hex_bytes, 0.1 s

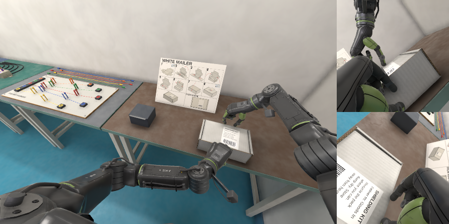R 316 486 455, 0 100 0, -93 0 36, 19, tips 14 23 124, 15 70 125, 7 43 74, -10 40 66, -22 39 59. L 251 526 299, 45 78 43, -54 62 -57, 10, tips 15 -29 125, 15 -63 125, 7 -44 74, -10 -40 66, -21 -39 60. Base. Head 18 42. Camera 1427, 0 67 74, 100 0 0

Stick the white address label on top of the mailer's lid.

7F97FE805800800800D5A7FB80E8078008008008008008008008008008008008007FF7FD807800800800DA5800800800800800800800800800800800800800800800800800800800800
